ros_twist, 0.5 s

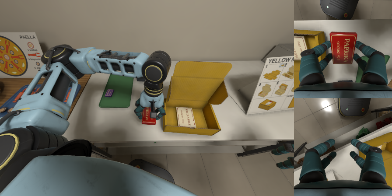R 298 -360 155, 0 24 -97, 0 97 24, 36, tips 19 -26 131, 19 26 131, -19 26 131, -19 -26 131. L 322 90 131, -9 5 -99, -33 94 8, 52, tips 18 34 131, 19 -34 131, -19 -34 131, -19 34 131. Base. Head 20 52. Camera 123 25 503, 58 22 -78, 35 -94 0

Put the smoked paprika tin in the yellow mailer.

right_twist: {linear: {x: 0.001, y: 0.000, z: 0.000}, angular: {x: 0.00, y: 0.00, z: 0.00}}
right_gripper: {position: 0.037}
right_thumb: {thumb_x: 0.000, thumb_y: 0.000, thumb_z: 0.000}
right_index: {index_x: 0.000, index_y: 0.000, index_z: 0.000}
right_middle: {middle_x: 0.000, middle_y: 0.000, middle_z: 0.000}
right_ring: {ring_x: 0.000, ring_y: 0.000, ring_z: 0.000}
left_twist: {linear: {x: 0.069, y: -0.220, z: -0.001}, angular: {x: -0.06, y: -0.12, z: -0.11}}
left_gripper: {position: 0.037}
left_thumb: {thumb_x: 0.000, thumb_y: 0.000, thumb_z: 0.000}
left_index: {index_x: 0.000, index_y: 0.000, index_z: 0.000}
left_middle: {middle_x: 0.000, middle_y: 0.000, middle_z: 0.000}
left_ring: {ring_x: 0.000, ring_y: 0.000, ring_z: 0.000}
cmd_vel: {linear: {x: 0.000, y: 0.000}, angular: {z: 0.000}}
head: {pan: 0.00, tilt: 0.00}
